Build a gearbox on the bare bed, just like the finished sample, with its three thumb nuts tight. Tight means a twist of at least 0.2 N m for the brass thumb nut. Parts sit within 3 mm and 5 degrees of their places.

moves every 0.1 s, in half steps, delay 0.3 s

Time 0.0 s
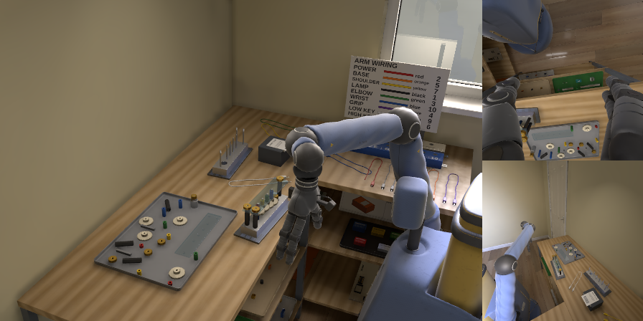C530 R543726541500600500441500420152t500408677i515590678m485590678e628678624

R502498499
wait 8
Rt500501500i500499500m500499500
R502496499t500509500i500491500m500491500
Rt500512500i500488500m500488500
R502496499t500511499i500489499m500489499
Rt500508499i500490499m500490499
Rt500507500i500489500m500489500
Rt500506500i500488500m500488500
Rt500506500i500488500m500488500
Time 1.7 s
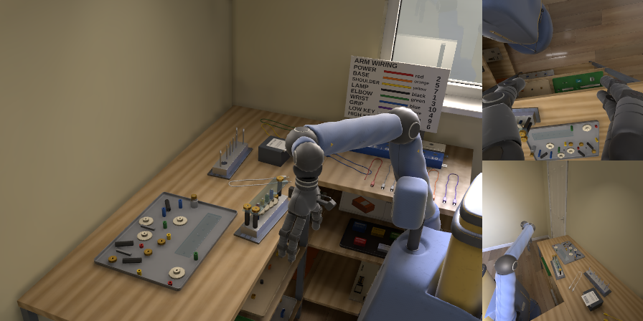C530 R543726541500600500441500420136t500420677i515578678m485578678e628678624

Rt500507500i500488500m500488500
R501498498t500508500i500488500m500488500
R503496497t500508500i500488500m500488500
Rt500509500i500488498m500488498
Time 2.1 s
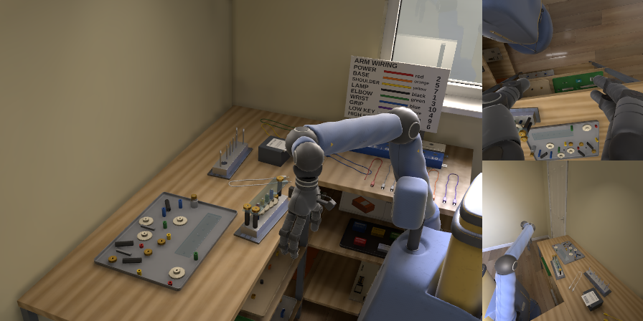C530 R543725541500600500441500420111t500429677i515563678m485563678e628678624

Rt500509500i500488493m500488493
Rt500510500i500488488m500488488
Rt500510500i500487485m500487485
Rt500510499i500489489m500489489
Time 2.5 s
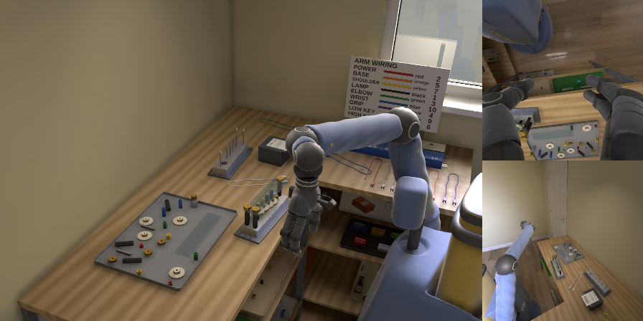C530 R543725541500600500441500420086t500439677i515548677m485548677e627678624

Rt500512491i500490494m500490494 B500503500
Rt500512486i500491498m500491498 B500512500
Rt500511484i500494499m500494499 B500527500
Rt500510490i500496500m500496500 B501542500
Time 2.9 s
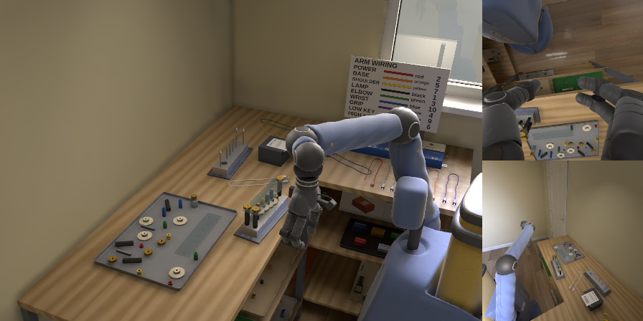C530 R543725541500600500441500420061t500450677i515533662m485533662e627678624

Rt500508495i500498500m500498500 B501552500
Rt500507499 B501555500
Rt500506500 B500553501
Rt500505500 B500544501
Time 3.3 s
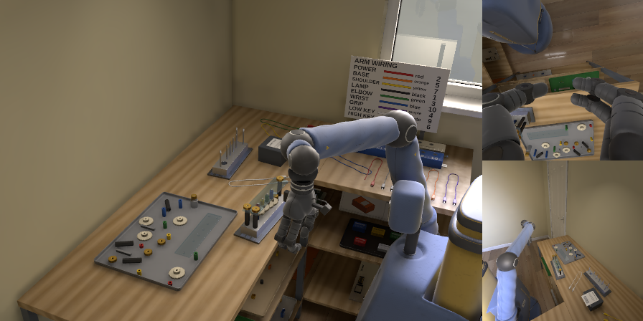C530 R535725530500600500441500420036t500466659i515525660m485525660e618678611

Rt500504499i500499499m500499499 B500531500
Rt500502500i500499500m500499500 B501516500
Rt500500499i500498499m500498499 B502510503
Rt500500501i500500501m500500501 B504515507
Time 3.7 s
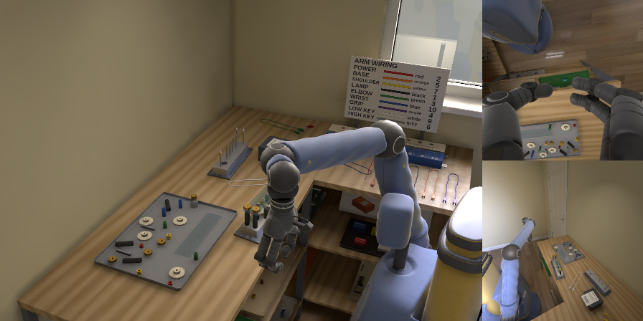C530 R523726514500600500441500419028t500474659i515524660m485524660e607678597

Ri500501500m500501500 B506527512
B509537518
B512547523
B513555526
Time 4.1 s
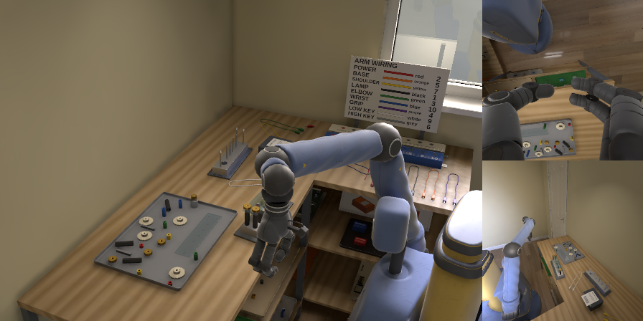C530 R520725509500600499442499419026t500475659i515523660m485523660e601678591

Rt500500499 B514561529
B515564531
B516566531
B515565531
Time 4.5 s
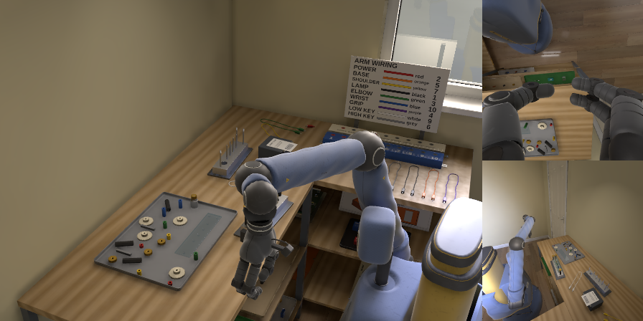C530 R508725490500600500447500415026t500475659i515524660m485524660e587678579

B514562529
B513556527
B512548523
B510539518
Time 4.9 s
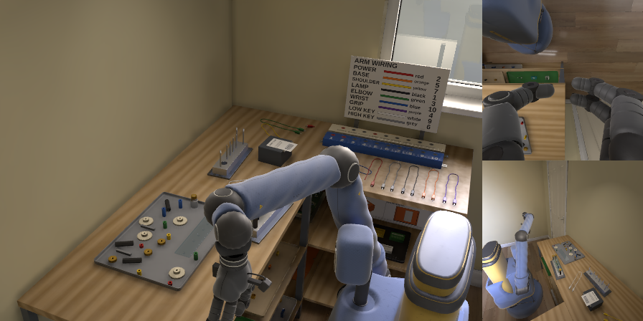C530 R494725460500600500454500411026t500475658i515524660m485524660e564678556

B507528513
B504516508
hold
hold
